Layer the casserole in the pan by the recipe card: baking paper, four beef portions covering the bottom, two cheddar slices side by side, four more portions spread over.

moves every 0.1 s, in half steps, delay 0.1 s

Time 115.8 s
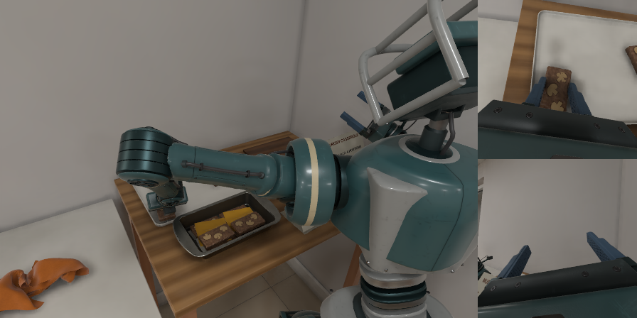C532 R589588473423454545561472574110e645670401 L446665442473574562592500540044e465569357

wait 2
L500470500
L502442501
L513428500500508500500
L528432499501518498500
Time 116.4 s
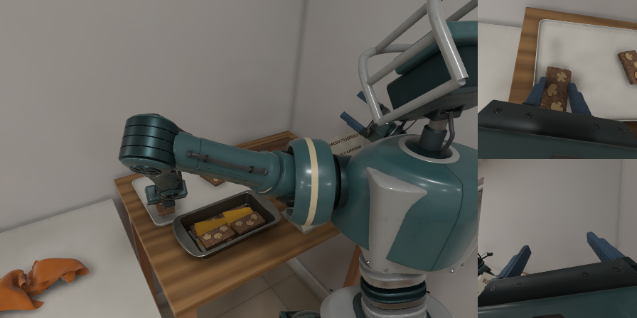C532 R589588473423454545561472574110e645670401 L447657442474574562592500539044e468563358

L541454498501528498500
L552482497501534498500
L556498497500538500500
L559502495500538500500
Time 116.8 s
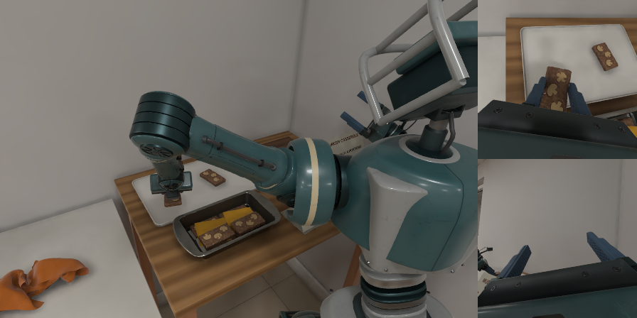C532 R589588473423454545561472574110e645670401 L456649441488574566598500519043e474553356

L559502495501538498500
L559502495499538497500
L557502495498538499500
L558502493498538499500
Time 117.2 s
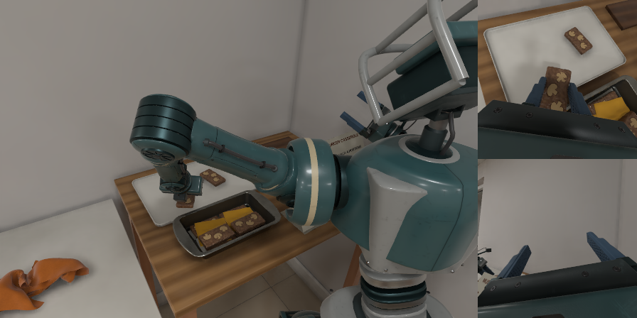C532 R589588473423454545561472574110e645670401 L469649440507574567599500490043e475553354

L558502491501538498500
L556500492501538498500
L558500493500538500500
L558502493498538499500e498494518
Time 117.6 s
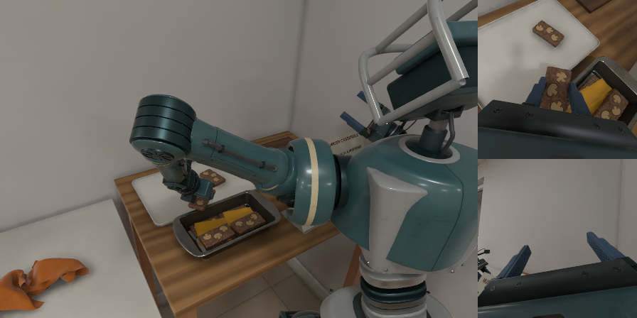C532 R589588473423454545561472574110e645670401 L481650438525574562593500463043e475553354

L558502491499538497500e496494522
L556502490501538498500
L558500491500538500500
L558500491500538500500
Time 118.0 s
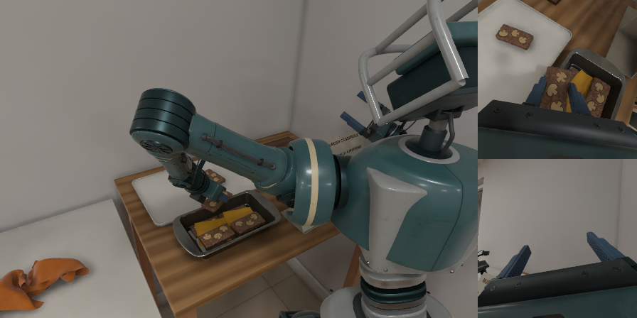C532 R589588473423454545561472574110e645670401 L494650436542574552578500438043e474553357

L552500491499536497500
L548502490499532497500
L539502493500526500500
L527500495500518500500
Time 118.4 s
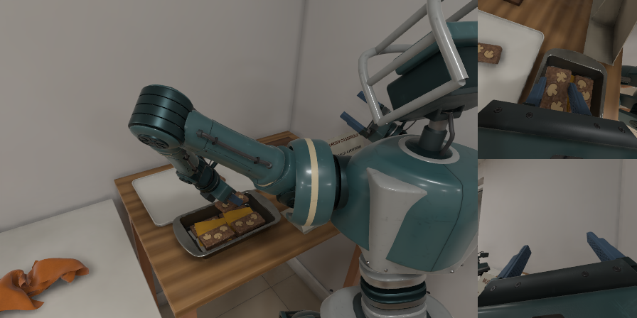C532 R589588473423454545561472574110e645670401 L505650434554574540560499420043e472553362

L513500498500510500500
L504500499
hold
L498498499500500500505
hold
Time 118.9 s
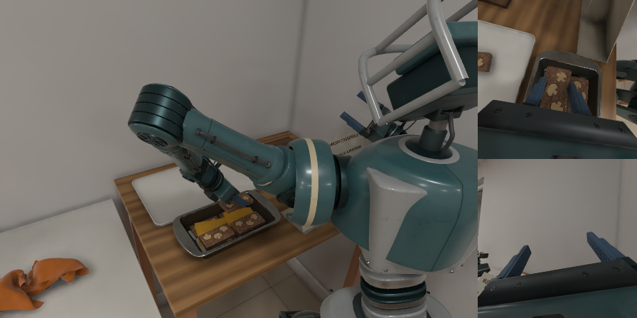C532 R589588473423454545561472574110e645670401 L507650433556574536555499416043e472553364

L500500500
L500504500
L502518501
L501534503
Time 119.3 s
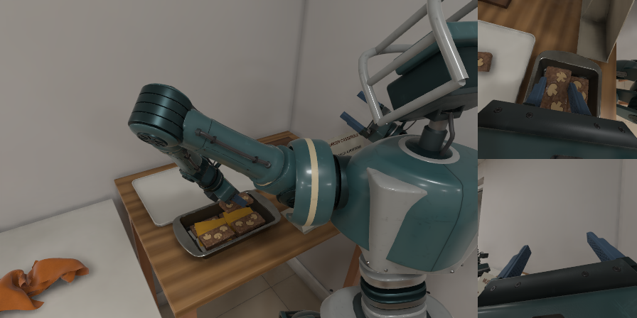C532 R589588473423454545561472574110e645670401 L507651433556574536555499416043e472553364

L501536503
L499532502
L498524499
L500520500502502501500
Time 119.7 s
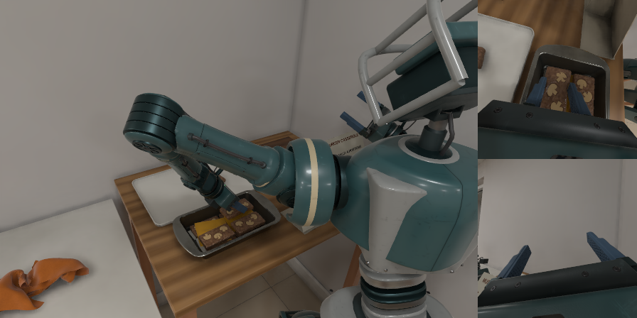C532 R589588473423454545561472574110e645670401 L508657434556574536555499416042e468559367

L500512500
L500504500500500500510
L500500500500500500508
hold
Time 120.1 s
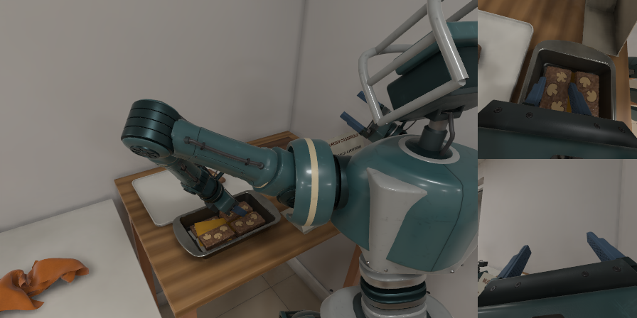C532 R589588473423454545561472574110e645670401 L507660434556574537554500416050e466561368

hold
hold
hold
L500472500
L499444504500498500513
